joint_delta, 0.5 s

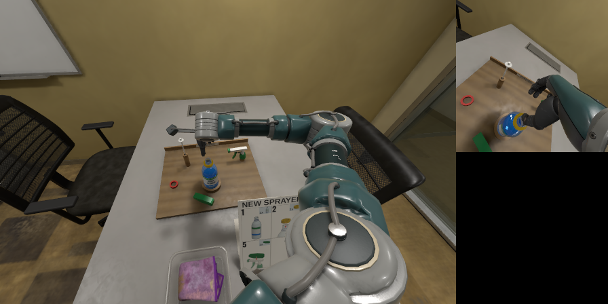R joints 66 65 -72 118 41 -82 87, 538 -267 264, 7 6 -100, 84 -54 3, 46, tips 15 16 124, 23 78 125, 6 78 125, -10 40 66, -21 39 59. Torso joints 764. Base. Head -39 47. Camera 114 -56 735, 53 -43 -73, -63 -78 0

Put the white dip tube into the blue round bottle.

R556260500171459451542500t500499500i500499500m500500500r500500500l500500500 B500500500
